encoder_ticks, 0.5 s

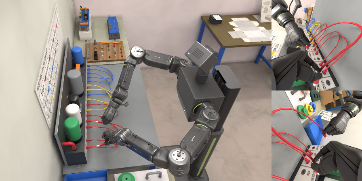R joints 101 25 -114 96 58 -32 4, 597 2 168, 56 -13 -82, 20 98 -2, 0, tips 13 32 103, 14 48 104, 6 37 56, -8 35 49, -18 34 45. L joints 95 50 -104 99 88 -33 -43, 596 153 167, 52 9 -85, -14 99 2, 0, tips 11 -32 105, 14 -46 106, 5 -38 53, -9 -36 47, -18 -35 43. Torso joints 711. Base. Camera 577 887 1279, -13 -71 -69, -99 15 4
3202,2332,752,3144,2713,1689,2097,0,13,32,103,14,48,104,6,37,56,-8,35,49,-18,34,45,3125,2621,862,3177,3054,1675,1560,0,11,-32,105,14,-46,106,5,-38,53,-9,-36,47,-18,-35,43,711,0,0,2048

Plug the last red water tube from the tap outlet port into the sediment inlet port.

3202,2330,752,3142,2714,1689,2096,0,14,37,102,15,44,103,6,37,56,-8,35,49,-18,34,45,3124,2621,863,3175,3055,1675,1559,0,14,-43,101,16,-32,101,5,-38,53,-9,-36,47,-18,-34,43,711,0,0,2048
